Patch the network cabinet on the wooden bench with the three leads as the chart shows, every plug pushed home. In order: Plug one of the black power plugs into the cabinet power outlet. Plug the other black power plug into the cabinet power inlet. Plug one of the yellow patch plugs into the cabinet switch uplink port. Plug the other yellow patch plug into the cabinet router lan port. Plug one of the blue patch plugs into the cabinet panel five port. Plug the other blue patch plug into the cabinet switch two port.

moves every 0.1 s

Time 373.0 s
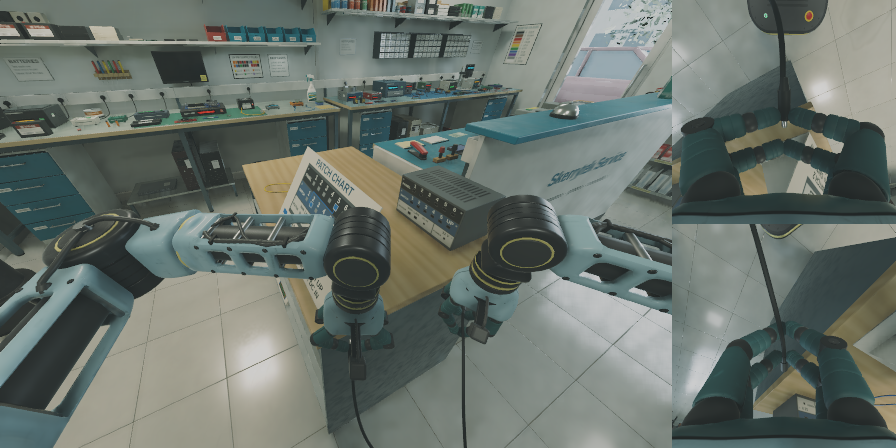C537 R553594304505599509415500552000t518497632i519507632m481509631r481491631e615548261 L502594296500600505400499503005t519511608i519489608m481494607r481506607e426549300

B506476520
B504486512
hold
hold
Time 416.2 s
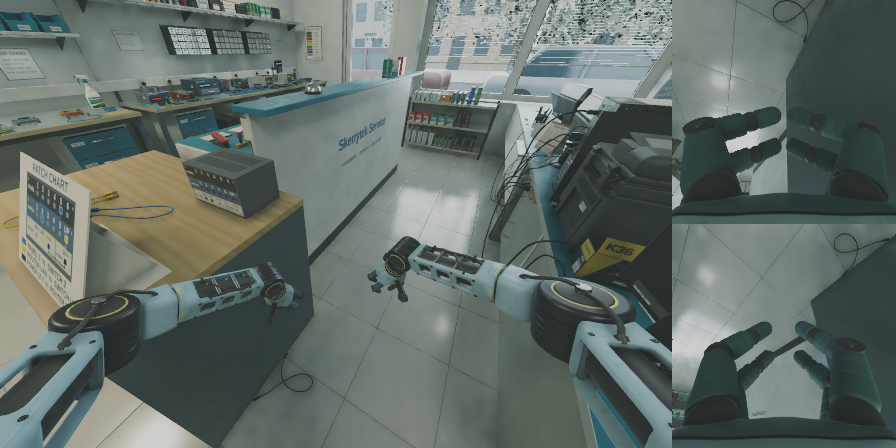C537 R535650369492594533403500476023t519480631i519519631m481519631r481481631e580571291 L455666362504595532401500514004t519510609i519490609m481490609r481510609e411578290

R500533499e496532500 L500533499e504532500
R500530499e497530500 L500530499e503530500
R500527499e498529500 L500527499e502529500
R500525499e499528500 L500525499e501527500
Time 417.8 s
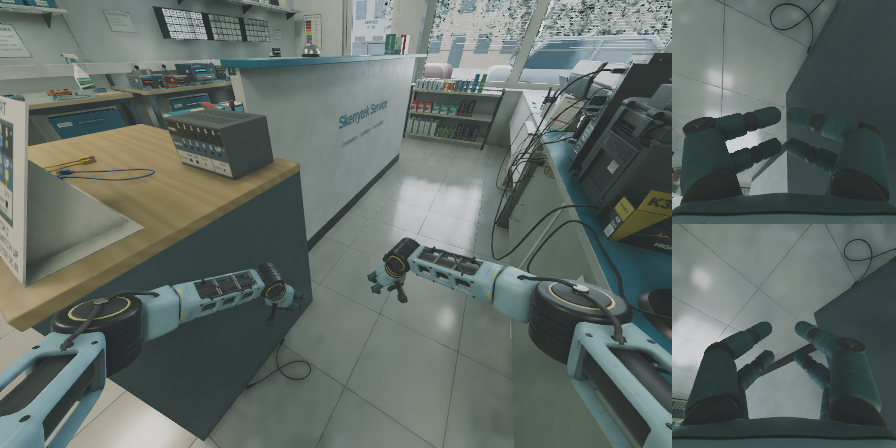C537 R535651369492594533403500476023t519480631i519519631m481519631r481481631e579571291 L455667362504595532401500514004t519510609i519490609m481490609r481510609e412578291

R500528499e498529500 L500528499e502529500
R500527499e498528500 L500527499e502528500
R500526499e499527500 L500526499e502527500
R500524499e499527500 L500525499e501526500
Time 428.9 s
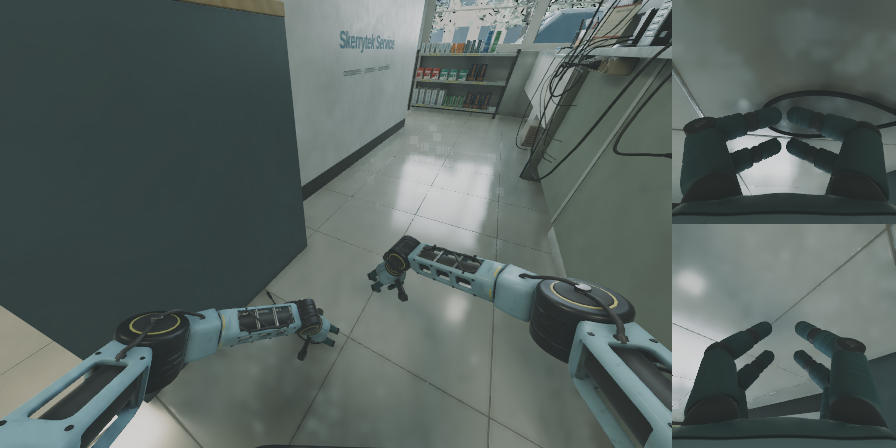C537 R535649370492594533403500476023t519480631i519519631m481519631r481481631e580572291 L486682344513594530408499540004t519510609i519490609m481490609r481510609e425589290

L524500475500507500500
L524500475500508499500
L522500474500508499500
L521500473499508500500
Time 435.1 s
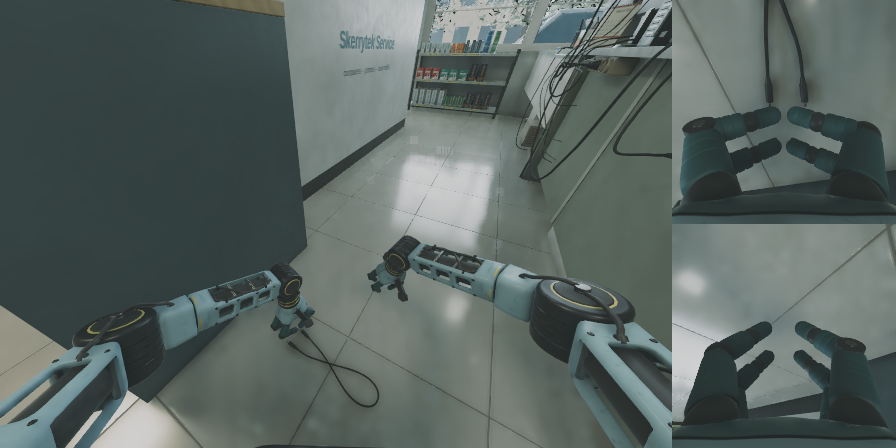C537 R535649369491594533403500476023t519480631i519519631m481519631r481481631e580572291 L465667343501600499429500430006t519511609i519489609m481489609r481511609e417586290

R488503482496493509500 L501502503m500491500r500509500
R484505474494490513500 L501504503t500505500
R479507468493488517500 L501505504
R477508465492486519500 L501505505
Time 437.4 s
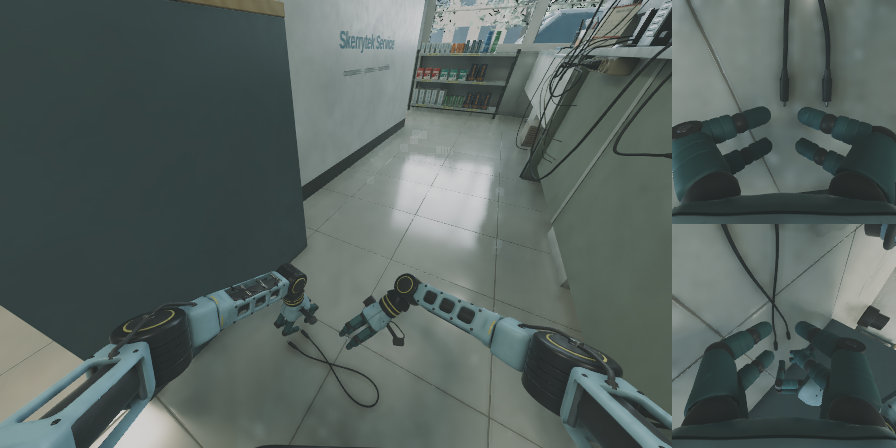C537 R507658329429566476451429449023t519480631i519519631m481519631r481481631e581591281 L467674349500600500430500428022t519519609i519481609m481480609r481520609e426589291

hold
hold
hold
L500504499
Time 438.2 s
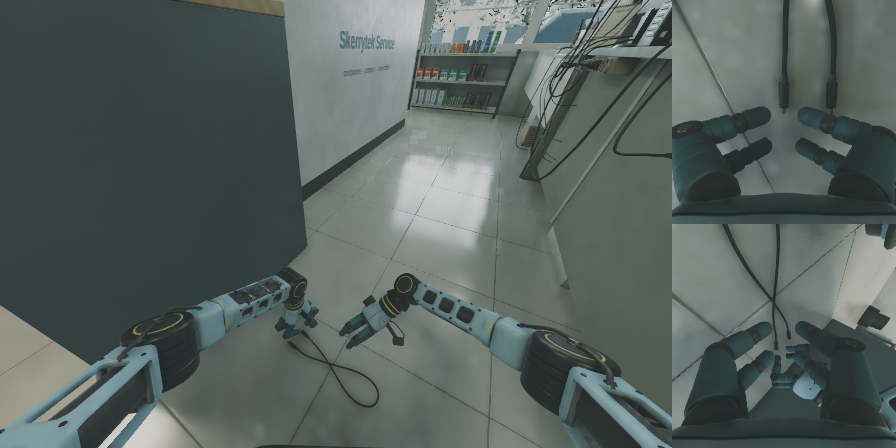C537 R507659330429566476451429449023t519480631i519519631m481519631r481481631e580591282 L467679349500600500430500428022t519519609i519481609m481480609r481520609e429590291

L500515500
L500511499
L500509499
hold
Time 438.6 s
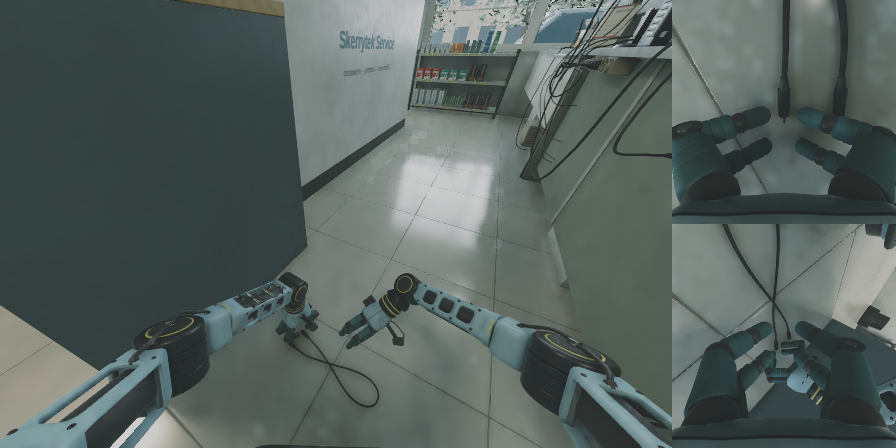C537 R507659330429566476451429449023t519480631i519519631m481519631r481481631e580591282 L467683349500600500430500428022t519519609i519481609m481480609r481520609e433592290

L500502500
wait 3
L500500500
L500501500
L500502500
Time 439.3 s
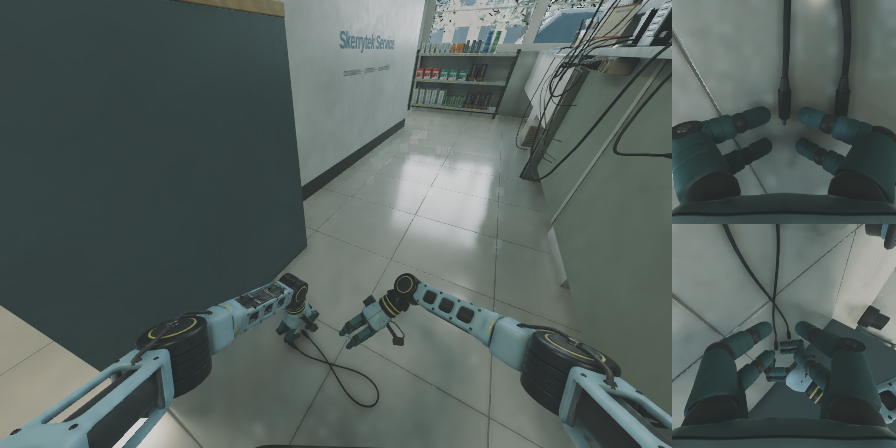C537 R507659330429566476451429449023t519480631i519519631m481519631r481481631e580591282 L467684349500600500430500428022t519519609i519481609m481480609r481520609e434592290

L500502500
L500502499
L500503499
L500499500
hold
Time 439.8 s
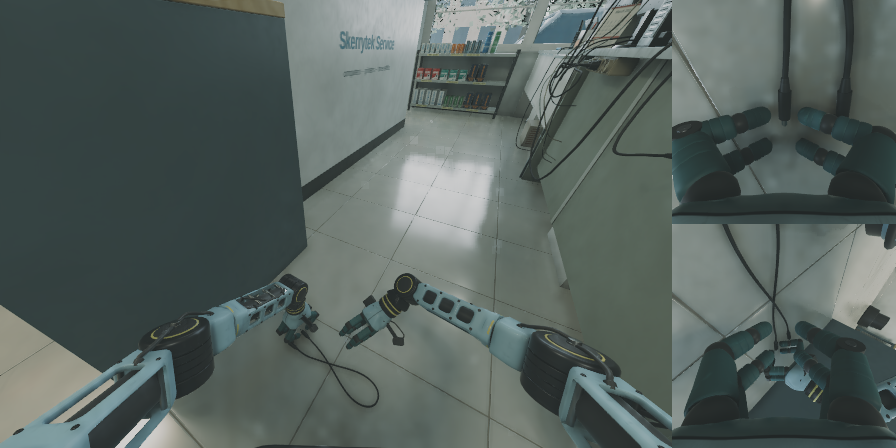C537 R507659330429566476451429449023t519480631i519519631m481519631r481481631e580591282 L467684349500600500430500428022t519519609i519481609m481480609r481520609e435592290

Lt500500501
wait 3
L500501499t500495500i500505500m500505500r500495500
hold
Lt500495500
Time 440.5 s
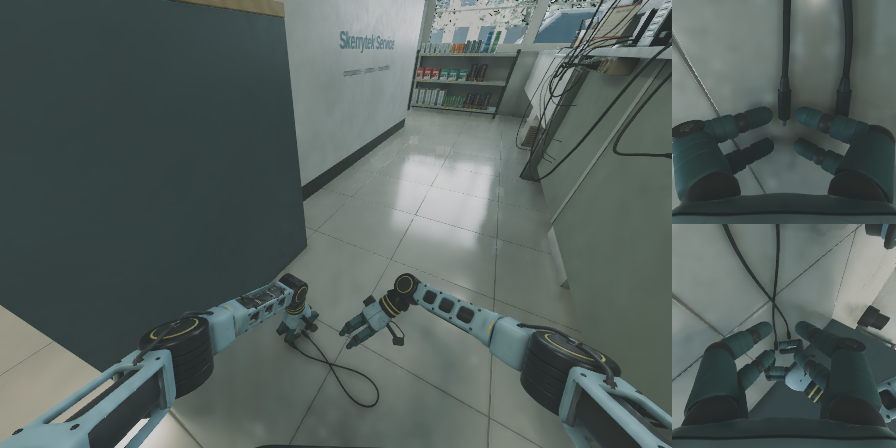C537 R507659330429566476451429449023t519480631i519519631m481519631r481481631e580591282 L466684349500600500430500428017t519516609i519483609m481483609r481517609e435592290

Lt500495500i500505500m500505500r500495500
Lt500495500i500505500m500505500r500495500
Lt500495500
Li500505500m500505500r500495500
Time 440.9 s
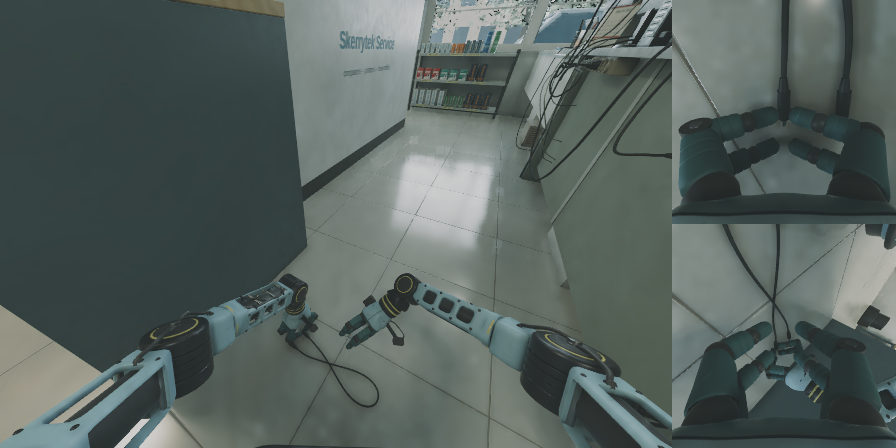C537 R507659330429566476451429449023t519480631i519519631m481519631r481481631e580591282 L467684349500600500430500428007t519511609i519488609m481488609r481512609e435592290

Lt500501500i500499500m500505500r500495500
L500501499m500505500r500495500
Lm500505500r500495500
Lt500499500i500502500m500500499r500500499
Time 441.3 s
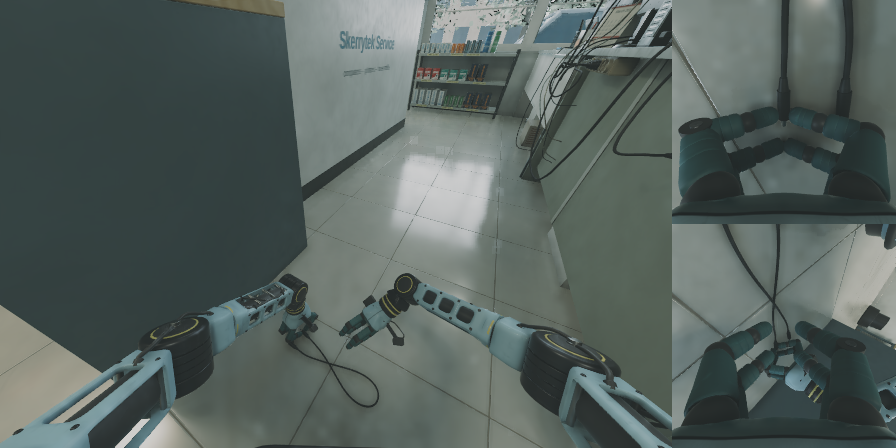C537 R507659330429566476451429449023t519480631i519519631m481519631r481481631e580591282 L467684349500600500430500428008t519512609i519487609m481493609r481507609e435592290

Lt500497499i500505498m500502498r500498498
Lt500496498i500507497m500504496r500496496
Lt500496498m500504497r500496497
hold
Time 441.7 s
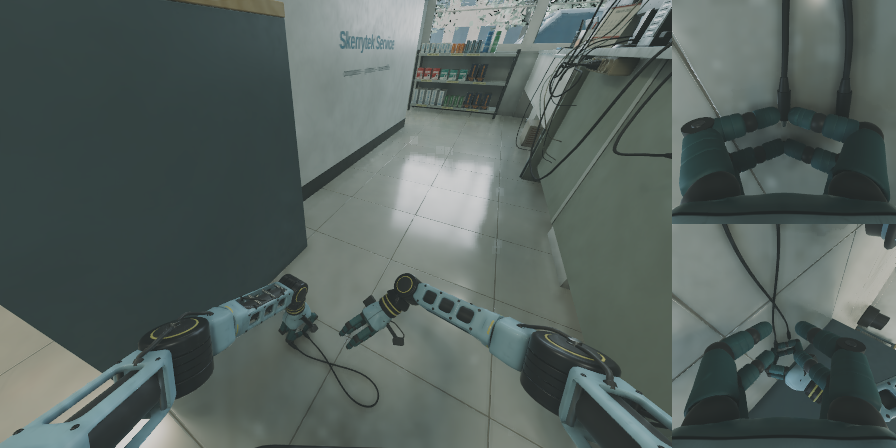C537 R507659330429566476451429449023t519480631i519519631m481519631r481481631e580591282 L467684349500600500430500428005t519511608i519489608m481494608r481506608e435592290

L500499500
R500500499 L501495499
R500501498 L503491498502500498500
R500502497 L507486496505500495500
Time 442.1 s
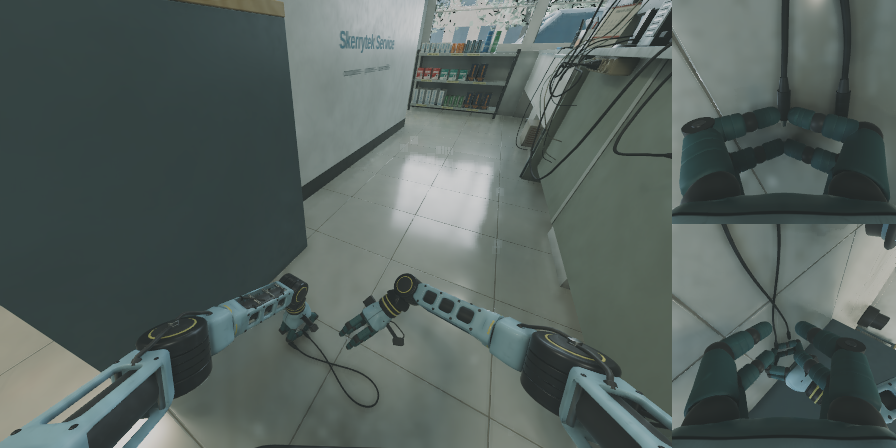C537 R507659329429566476451429449023t519480631i519519631m481519631r481481631e580591281 L467683349500600501430501429005t519511608i519489609m481494608r481506608e433592290

R501503497 L512485493509500492500
R501503497 L517486490513499488500
R501504497 L521489487515499486500
R500504496 L523490485516499484500
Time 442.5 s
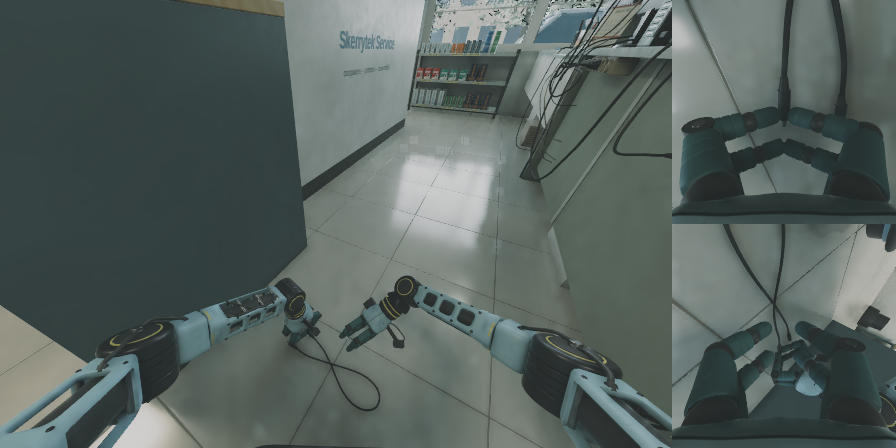C537 R507660329429566476451429449023t519480631i519519631m481519631r481481631e581592281 L472679346511598514432518429005t519511608i519489609m481494608r481506608e420593287

R500504496500500499500 L524490485516500484500
R500504496 L524491485516500484500
R501504496 L524491486517500484500
R501504496 L524491486517500484500
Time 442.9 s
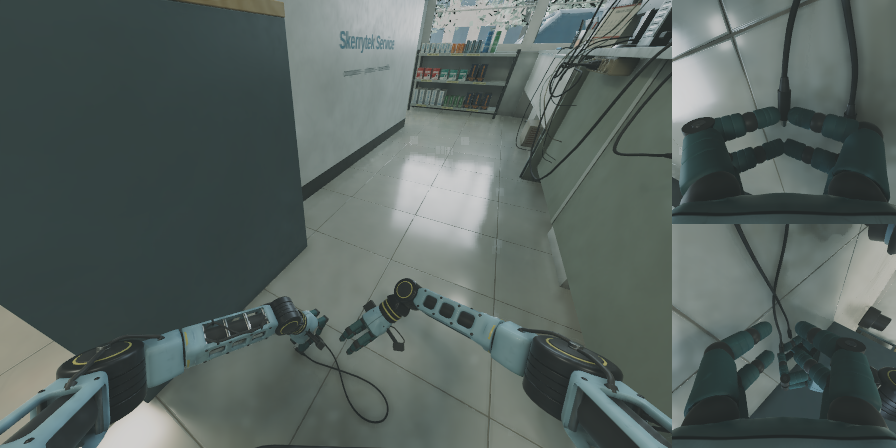C537 R507662327430567476450430449023t519480631i519519631m481519631r481481631e581593280 L480676342528591532437542434005t519511608i519489609m481494608r481506608e411595281

R501503496 L524491486517500484500
R500503496499500500500 L524491486516500484500
R500503496 L521492488515500486500
L516494491512500489500
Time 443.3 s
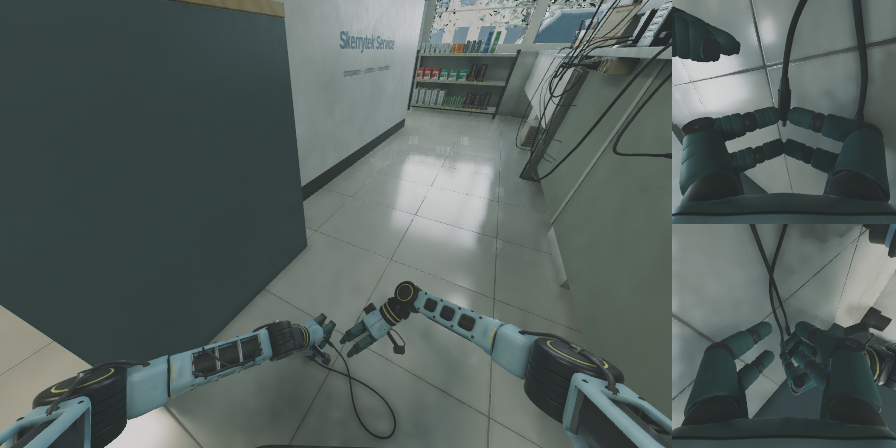C537 R507663326430567476450429450023t519480631i519519631m481519631r481481631e581593280 L488673339541579545445561443005t519511608i519489609m481494608r481506608e407601273

R500501498 L510496494508500493500
hold
hold
hold
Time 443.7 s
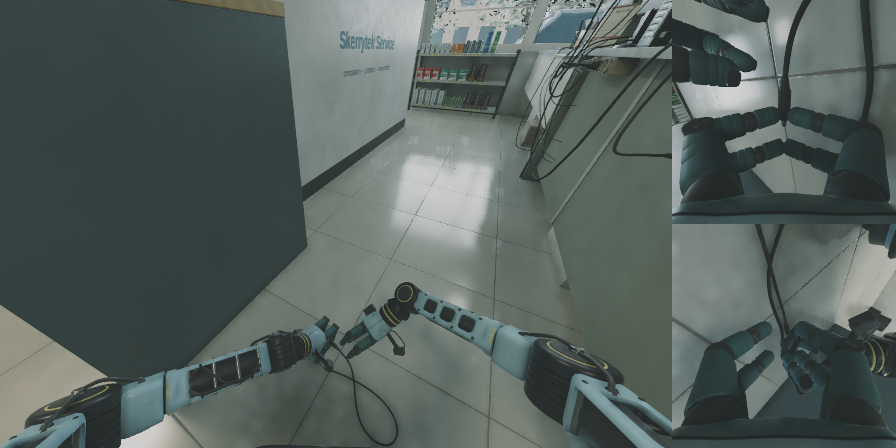C537 R507663326430567476450429450023t519480631i519519631m481519631r481481631e581593280 L491672337547571552451570449005t519511608i519489609m481494608r481506608e406603269

hold
R498502499501499500500
R496505498502499501500
R493509497503499501500
R491512496503499501500
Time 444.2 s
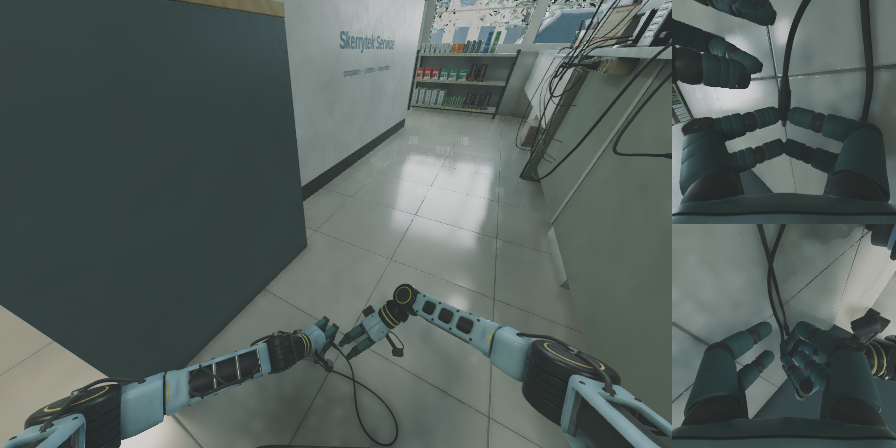C537 R506665325429567476451430448023t519480631i519519631m481519631r481481631e580594279 L491672337547571552451570449005t519511608i519489609m481494608r481506608e406603269

R489512496503499501500
R489511496
R491508497
R493506497
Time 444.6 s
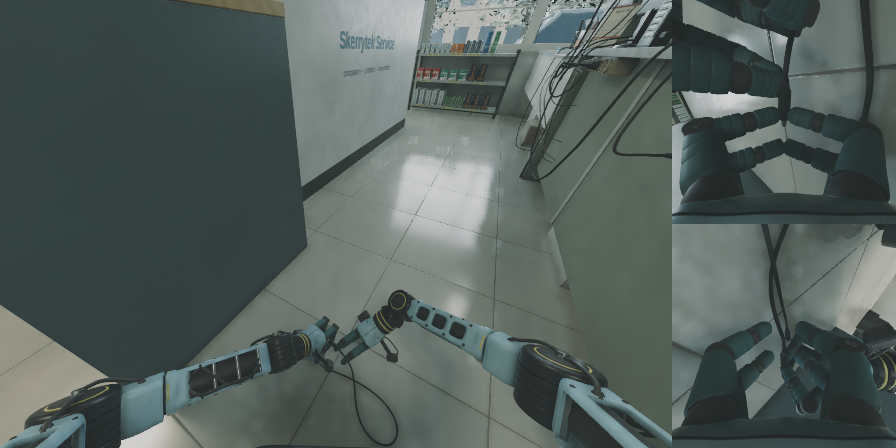C537 R503669324429566477452430446023t519480631i519519631m481519631r481481631e577596279 L491672337547571552451570449005t519511608i519489609m481494608r481506608e406603269

hold
R498501499
hold
hold
R500500500t500505500i500495500m500496500r500504500
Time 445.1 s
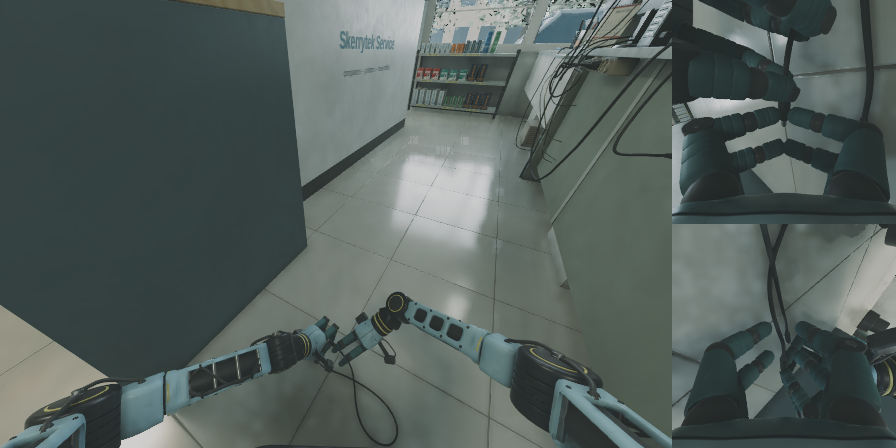C537 R502670324429566477452430446023t519480631i519519631m481519631r481481631e576597279 L491672337547571552451570449005t519511608i519489609m481494608r481506608e406603269

R499500500
Rt500505500m500496500r500504500
Rt500505500i500495500m500496500r500504500
Rt500505500i500495500m500496500r500504500
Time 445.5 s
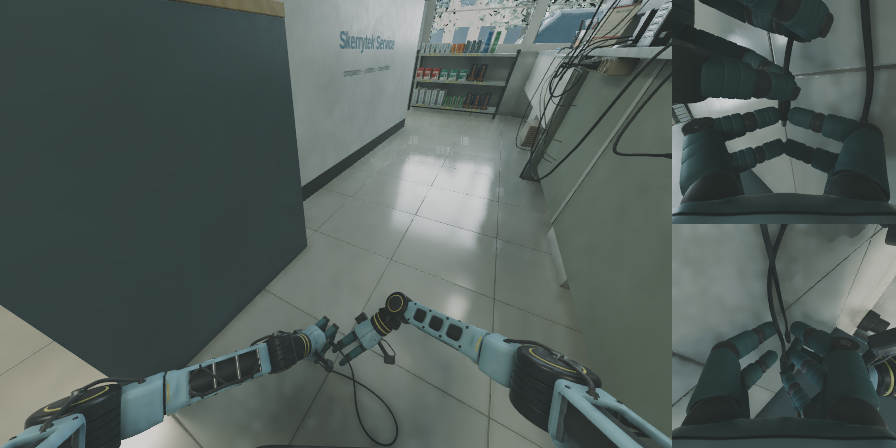C537 R501670324429566477452430446013t519486631i519514631m481515631r481485631e576597279 L491672337547571552451570449005t519511608i519489609m481494608r481506608e406603269

Rt500505500i500495500m500496500r500504500
Rt500505500i500495500m500496500r500504500
Rt500505500i500495500m500496500r500504500
Rt500505500i500495500m500496500r500504500
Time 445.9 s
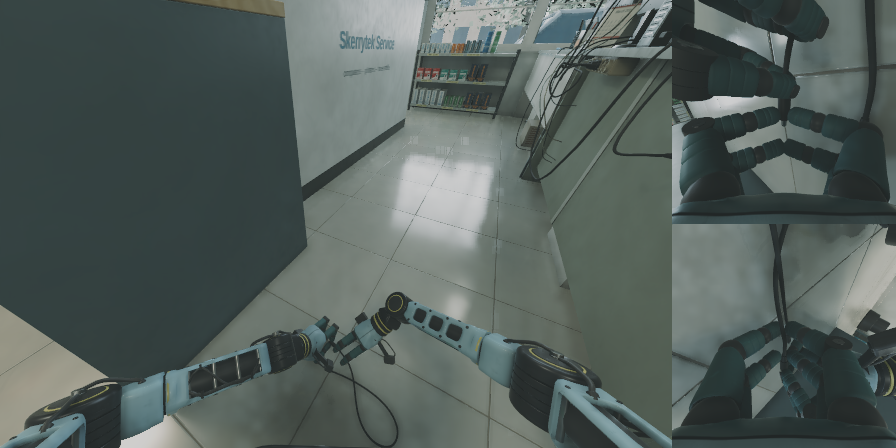C537 R501670324429566477452430446000t519492631i519508631m481511631r481489631e576597279 L491672337547571552451570449005t519511608i519489609m481494608r481506608e406603269

Rt500505500i500495500m500501500r500505500
Rt500506500i500495500m500501500r500499500
Rt500506500i500494500r500499500
Rt500506499i500492499
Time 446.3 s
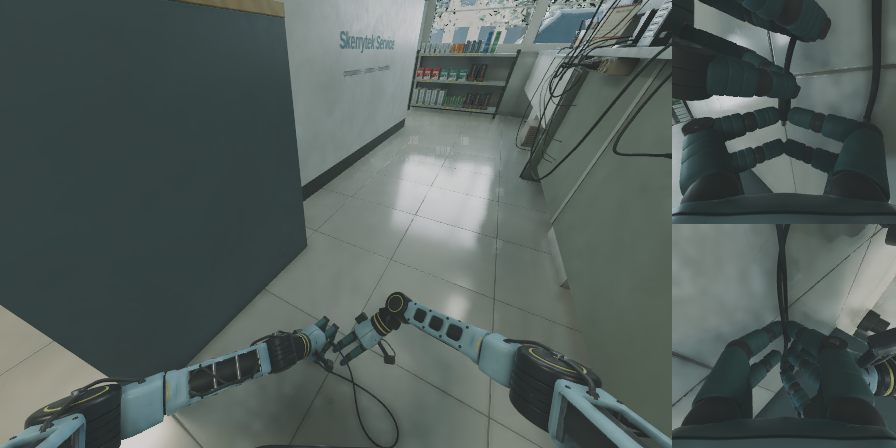C537 R501670324429566477452430446000t519494633i519508633m481512631r481489631e576597279 L491672337547571552451570449005t519511608i519489609m481494608r481506608e406603269

Rt500508496i500489495m500490497r500511497
Rt500514492i500479489m500481492r500520492
Rt500520488i500472482m500474486r500527486
Rt500519489
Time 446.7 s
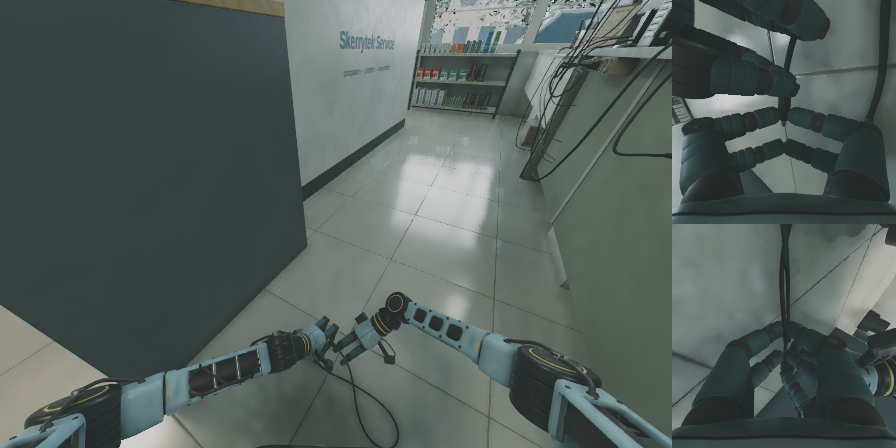C537 R501670324429567477452430446000t519496632i519507633m481510631r481492631e576597279 L491672337547571552451570449005t519511608i519489609m481494608r481506608e406603269

hold
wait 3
Lt500498499i500504497m500502498r500498498
Lt500499500i500502499m500501500r500499500
Lt500501500i500499500m500499500r500501500
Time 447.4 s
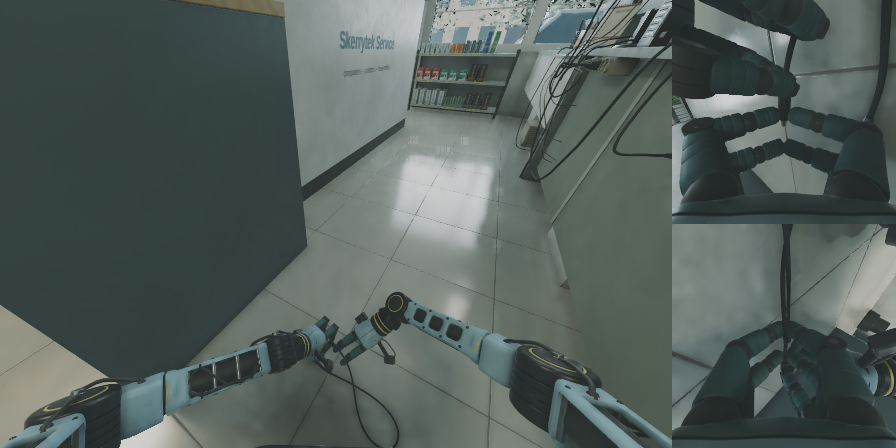C537 R501670324429567477452430446000t519496632i519507632m481510631r481492631e576597279 L491672337547571552451570449005t519511609i519489609m481494608r481506608e406603269

Lt500503500i500497500m500497500r500503500
Lt500505500i500495500m500495500r500505500
Lt500510500i500490500m500489501r500511501
Lt500507500m500489501r500510501
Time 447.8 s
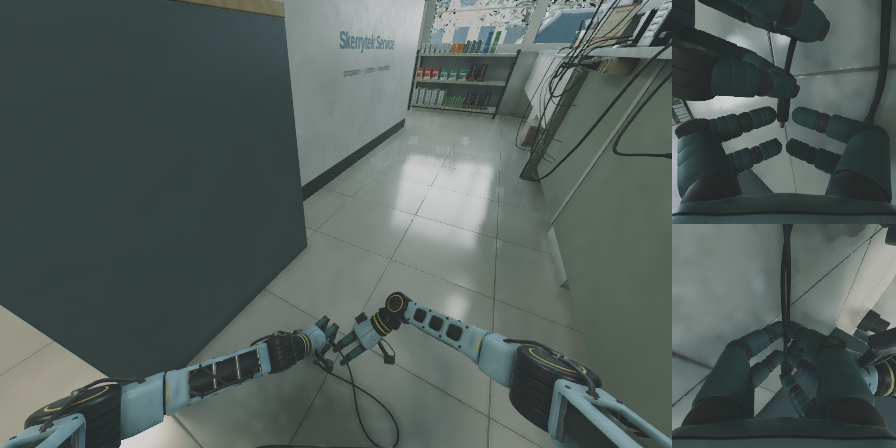C537 R501670324429566477452430446000t519496632i519507632m481510631r481493631e576597279 L491672337547571552451570449015t519516609i519484609m481489608r481511608e406603269

Lt500504500i500496500r500508501
hold
hold
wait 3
L500498499
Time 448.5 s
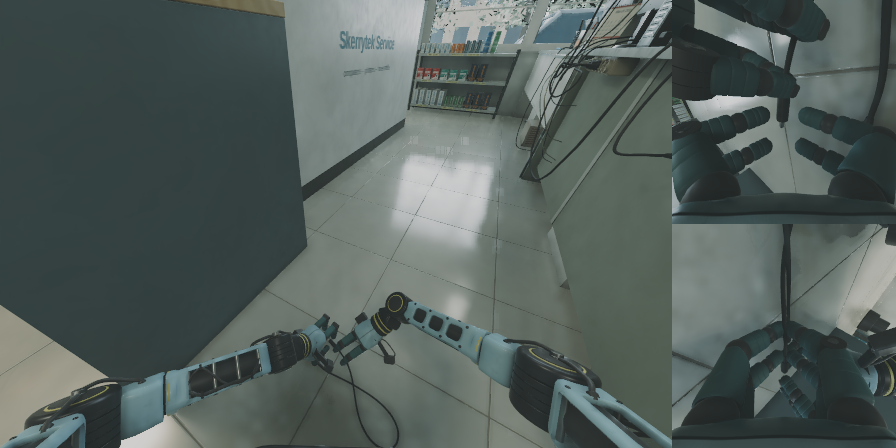C537 R501670324429566477452430446000t519496632i519507632m481510631r481493631e576597279 L491672337547571552451570449024t519520609i519480609m481481609r481519609e406603269

L498497498
L493492496e490494500
L487487493499499501500e484490499
R500499501 L484486492496499503500
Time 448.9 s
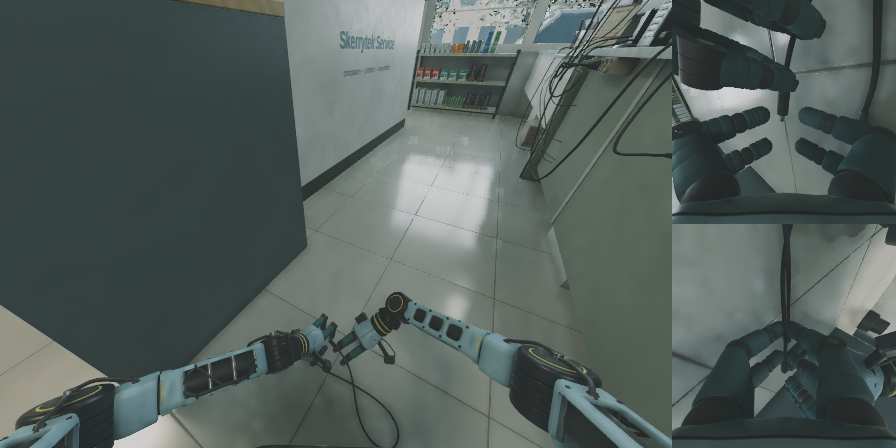C537 R501670324429566477452430446000t519496632i519507632m481510631r481493631e576597279 L489669336547571552451570448024t519520609i519480609m481481609r481519609e404602269

R501499502 L483489492493499506500
R502500503 L484495494489499510500
R502500503 L486501495485499513500
R502500504 L488505496483499514500
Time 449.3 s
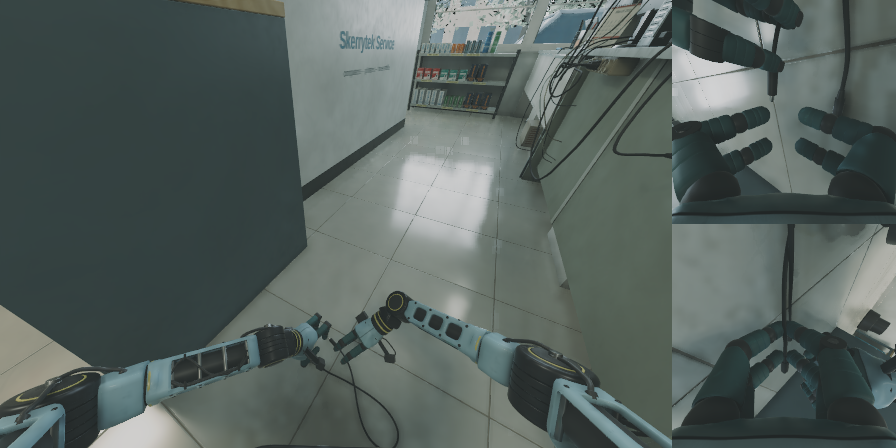C537 R502670325429566477452430446000t519496632i519507632m481510631r481493631e576597279 L484667333539580545446560441024t519520609i519480609m481480609r481519609e401597272

R502499504 L489506496482499515500
R503499504 L490507497482499515500
R503499504 L490507497482499515500
R503499504 L490507497482498515500
